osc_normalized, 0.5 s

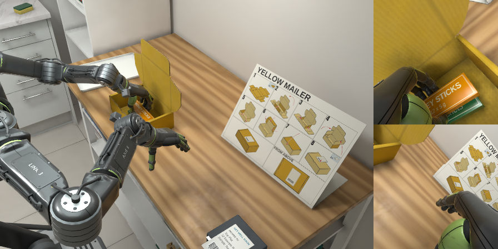R 452 -299 982, 8 -6 -100, 98 20 6, 96, tips 15 -13 123, 21 106 124, 4 106 126, -13 107 122, -28 103 103. L 533 35 906, 0 0 -100, -100 0 0, 40, tips 15 -21 124, 21 -75 125, 4 -78 124, -13 -76 121, -27 -74 109. Base. Camera 80 -977 1761, 42 64 -65, 83 -55 0

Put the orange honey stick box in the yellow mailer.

[0.000, 0.000, 0.000, 0.000, 0.000, 0.000, -1.00, 0.000, 0.000, 0.000, 0.000, 0.000, 0.000, 0.000, 0.000, 0.000, 0.000, 0.000, 0.000, 0.000, 0.000, 0.000, -0.002, 0.003, -0.042, 0.000, 0.000, 0.000, -0.05, -0.010, 0.169, 0.031, 0.004, -0.142, 0.023, 0.000, -0.041, 0.001, -0.002, -0.057, 0.005, 0.000, -0.039, 0.000, 0.000, 0.000, 0.000]
